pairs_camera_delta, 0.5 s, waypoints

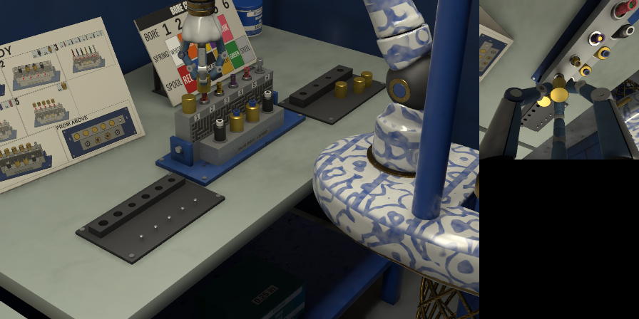R -80 -186 1741, 1 85 52, 87 25 -42, 24, tips 0 -20 146, 18 10 146, -17 10 146. Base. Camera 938, -1 -86 -52

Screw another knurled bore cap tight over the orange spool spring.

position x=+0 y=+11 z=+7 grip=-16 thumb thumb_x=+0 thumb_y=+14 thumb_z=-6 index index_x=-18 index_y=-11 index_z=-9 middle middle_x=+16 middle_y=-11 middle_z=-9 | base forward=+0 left=+0 turn_left=+0.0
